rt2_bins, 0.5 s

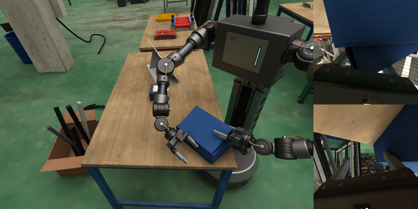R 583 72 848, -20 82 -53, -97 -24 0, 100. L 395 104 907, 10 -98 -15, 96 6 28, 83. Base. Camera 995 406 1633, -44 -62 -65, -77 64 -9

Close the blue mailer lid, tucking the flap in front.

0 128 128 128 128 128 128 22 128 128 128 128 128 128 66 128 128 128
